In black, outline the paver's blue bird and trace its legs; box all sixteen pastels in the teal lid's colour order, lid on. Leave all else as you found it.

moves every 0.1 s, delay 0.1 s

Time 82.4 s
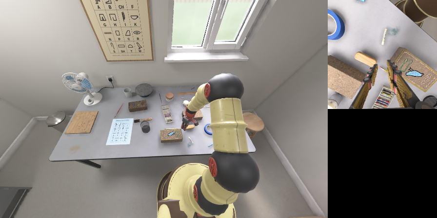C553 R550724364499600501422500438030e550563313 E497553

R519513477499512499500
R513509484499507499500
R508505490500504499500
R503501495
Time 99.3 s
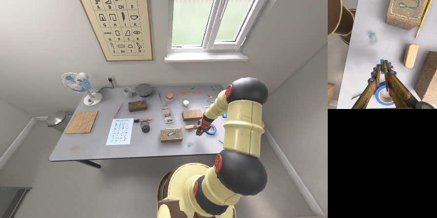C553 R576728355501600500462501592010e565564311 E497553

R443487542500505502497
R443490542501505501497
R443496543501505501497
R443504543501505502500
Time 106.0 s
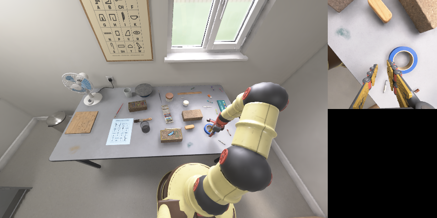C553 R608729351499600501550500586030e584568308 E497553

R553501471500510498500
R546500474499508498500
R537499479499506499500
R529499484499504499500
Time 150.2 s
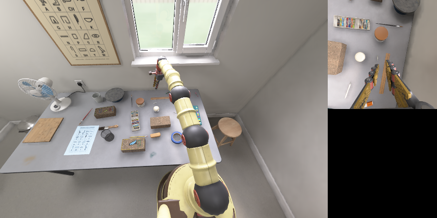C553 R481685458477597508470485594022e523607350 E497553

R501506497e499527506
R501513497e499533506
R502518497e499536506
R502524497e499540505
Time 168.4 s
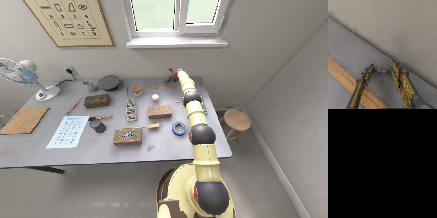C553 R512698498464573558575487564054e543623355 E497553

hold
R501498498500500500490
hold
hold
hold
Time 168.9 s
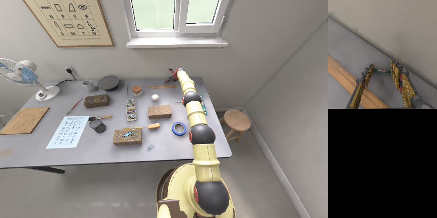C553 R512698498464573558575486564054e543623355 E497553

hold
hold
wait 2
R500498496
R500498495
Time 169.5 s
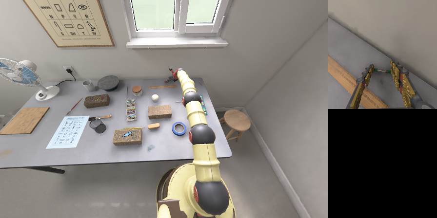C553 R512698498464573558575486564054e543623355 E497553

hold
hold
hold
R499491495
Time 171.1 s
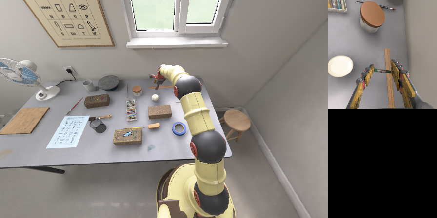C553 R481678453475588541490456589054e526578332 E497553

R473489460499469483500
R473492460498468483500
R473496460498468484500
R472499460498468485500
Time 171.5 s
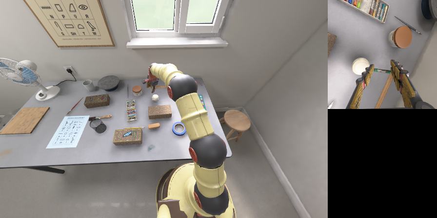C553 R468675435482594529438466571054e517571324 E497553

R472501459497467487500
R472505459496467488500
R472509459496467488500
R471511457496466489500
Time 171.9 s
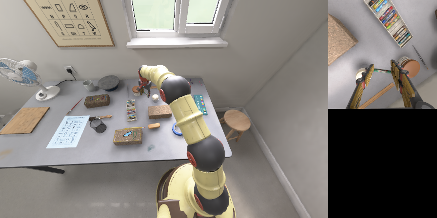C553 R456678419489598518408483534054e510570320 E497553

R469512455495466490500
R468512453494467492500
R467513452494468493500
R469513453494472494500
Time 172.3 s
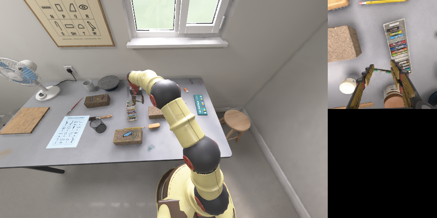C553 R443684400496600508401497488054e501572316 E497553

R472511457495476496500
R477509465496482497500
R482507472497488498500
R488504481498493499500
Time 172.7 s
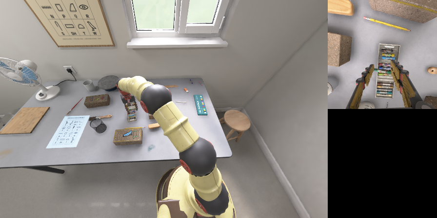C553 R433688385500600501408501461054e494573312 E497553

R493502488499496500500
R498499494499498501500
R500498498
hold
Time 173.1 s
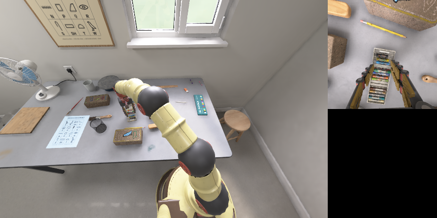C553 R431689382500600500409500458054e493573311 E497553

hold
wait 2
R501498500
hold
R501498500
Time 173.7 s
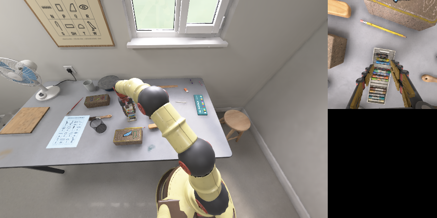C553 R431689383500600500409500458054e493574312 E497553

hold
hold
R503504498
R504510497
R504512497
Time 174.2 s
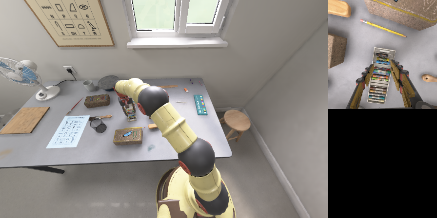C553 R431691383500600500409500458054e493574312 E497553

R502508498500500500510
R501503499500500500507
Re495499505
hold
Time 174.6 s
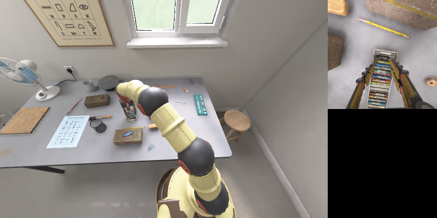C553 R432694382500600500409500458054e493575312 E497553

hold
hold
hold
hold
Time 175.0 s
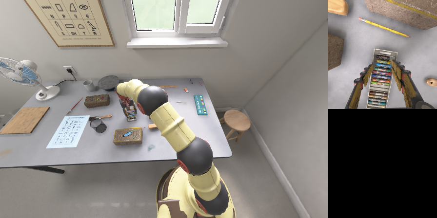C553 R432694382500600500409500458061e492574313 E497553

R504490500
R508481502500501500461
R521470511501506501500
R536466519502511500500
R550464527504518500500
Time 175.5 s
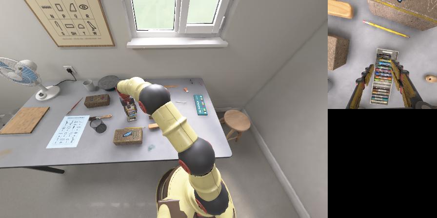C553 R435688384500600500408500461051e496571312 E497553

R557468530504523499500
R561476532505527500500
R563486534505530500500
R564494534506533501500
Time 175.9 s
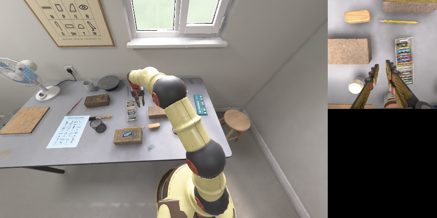C553 R457676397500600506400501491022e508562312 E497553

R564497535507534501500
R563499533507535502500
R561500533508536503500
R559502531508536504500
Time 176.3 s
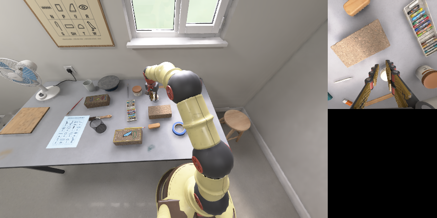C553 R482675411502599514407497538022e519560314 E497553

R558503530508535505500
R557503530509535505500
R556504530509535506500
R555504530509535507500
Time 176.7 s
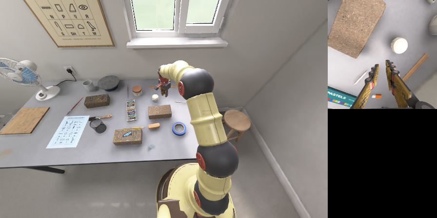C553 R509677425505597524443483580022e531562318 E497553

R556504530509535508500
R556505530509534509500
R556505529510534510500
R556505530510534511500
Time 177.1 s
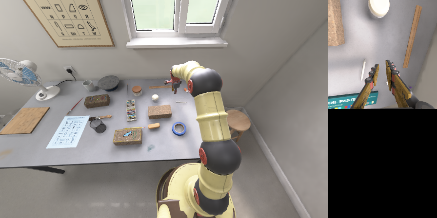C553 R531679438506594533490468594022e540565323 E497553

R557504531510534511500
R559505532510533512500
R561505533510533513500
R563505534510532513500
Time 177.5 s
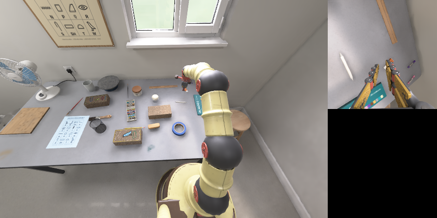C553 R555681451508591541540459582022e550572329 E497553

R564505535511530513500
R564506535510528513500
R563506534509526513500
R557504532508522511500
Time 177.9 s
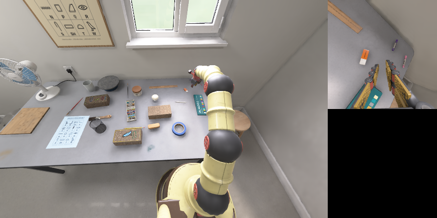C553 R581684465510587548577462552022e562583337 E497553

R550504527507517509500
R540502522506512506500
R531501517505509504500
R520500512504506502500
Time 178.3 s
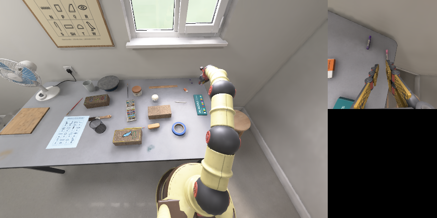C553 R600686476511584553590470530022e571595342 E497553

R511500507502503501500
R505499503
hold
hold
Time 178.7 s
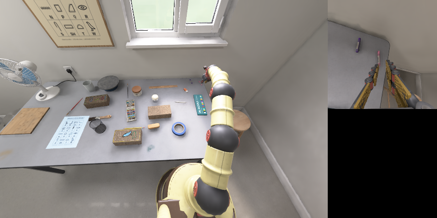C553 R605687479511584554592471526022e573598344 E497553

hold
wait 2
R497498498
hold
hold
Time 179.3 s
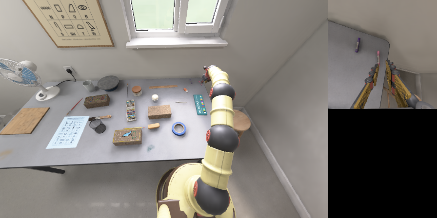C553 R604687479511583554592471526022e572598343 E497553

hold
R497500504500501500500
R495501511
R491505520499501500500
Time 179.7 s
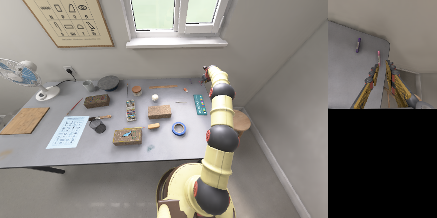C553 R604687480512583554592471525022e572599344 E497553

R489508526498502500500
R489513522
R492515514
R497511505
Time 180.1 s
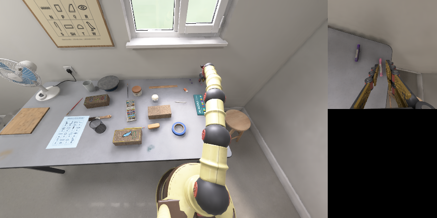C553 R600692489513585551593472524022e570619352 E497553

R498506500
R499502497500500500500
hold
hold
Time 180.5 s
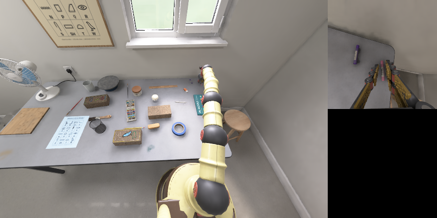C553 R600695491513585551593472524022e570622353 E497553

hold
hold
R499500497
R499503497
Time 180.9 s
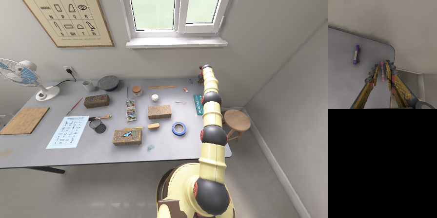C553 R600696491513585551593472524022e570622353 E497553

R498505497
R498503497
R499503496
R499497496
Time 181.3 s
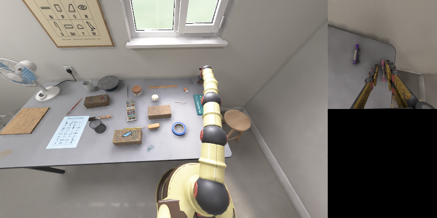C553 R600697491513585551593472524022e570623353 E497553

hold
hold
R499498497
hold
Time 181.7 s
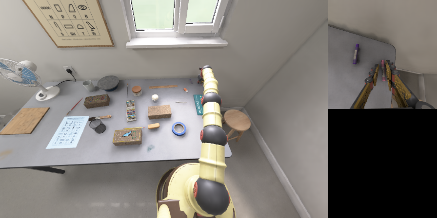C553 R600697491513585551593472524022e570623353 E497553

hold
R499498497500500500493
hold
hold
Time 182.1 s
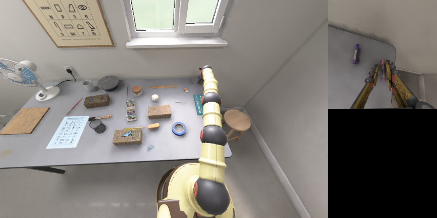C553 R600697491512585551593472524022e570624353 E497553

hold
hold
hold
hold
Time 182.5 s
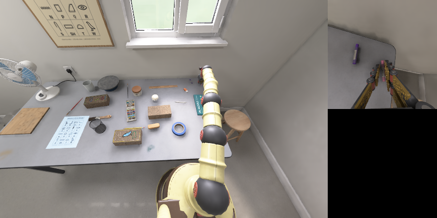C553 R600697491512585551593472524015e570624353 E497553

R499499496
R499500496501500499492
hold
R498499497500500500500
hold
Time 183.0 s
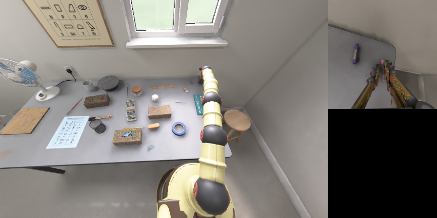C553 R600698491513585552593471524015e570623353 E497553

hold
hold
hold
R499498497500500500497
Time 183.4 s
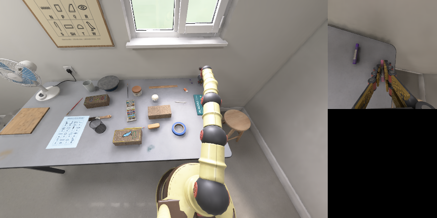C553 R600698491513585551593471524010e570624353 E497553

R499498497500500500497
hold
hold
R496490495
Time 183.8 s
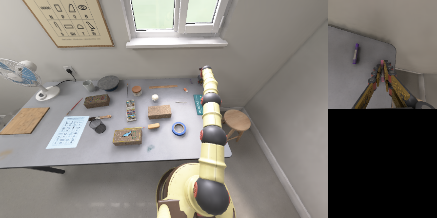C553 R600698491513585551593472524010e570624353 E497553

R490482492
R475473486499497499500
R459472477497495499500
R445476471495492499500
